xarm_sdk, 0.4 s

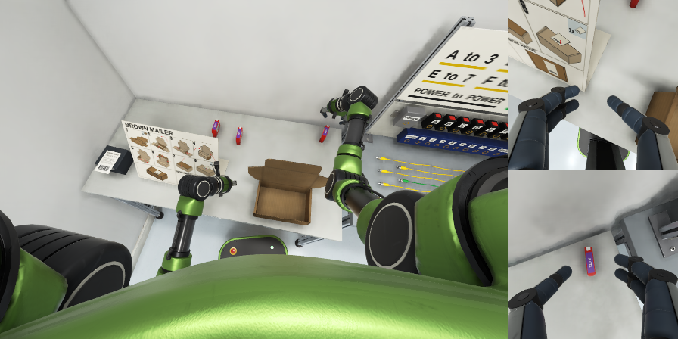R 676 -443 945, 27 -27 -92, -52 -85 10, 62, tips 0 -40 145, 12 39 147, -12 39 147. L 388 109 923, 37 11 -92, 4 -99 -10, 40, tips 0 29 145, 12 -28 146, -12 -28 147. Base. Camera 93 -6 1678, 42 -4 -91, -8 -100 0
right.set_servo_cartesian([676.1, -442.7, 945.2, 174.0, -21.8, -29.5])
right.set_gripper_position(415)
right.move_thumb(0.0, -39.9, 145.0)
right.move_index(11.5, 38.5, 146.7)
right.move_middle(-11.5, 38.8, 146.6)
left.set_servo_cartesian([388.3, 109.4, 923.1, -173.7, -22.0, 0.2])
left.set_gripper_position(270)
left.move_thumb(0.0, 29.0, 145.3)
left.move_index(11.5, -28.2, 146.4)
left.move_middle(-11.5, -28.0, 146.5)
base.move(0.0, 0.0, 0.0)

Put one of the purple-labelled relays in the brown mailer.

right.set_servo_cartesian([676.4, -445.5, 930.4, 174.0, -21.8, -29.5])
right.set_gripper_position(416)
right.move_thumb(0.0, -40.2, 145.0)
right.move_middle(-11.5, 39.2, 146.6)
left.set_servo_cartesian([389.0, 109.3, 922.7, -173.7, -21.9, 0.2])
left.set_gripper_position(271)
left.move_thumb(0.0, 29.5, 144.8)
left.move_index(11.5, -28.1, 146.5)
left.move_middle(-11.5, -28.7, 146.7)
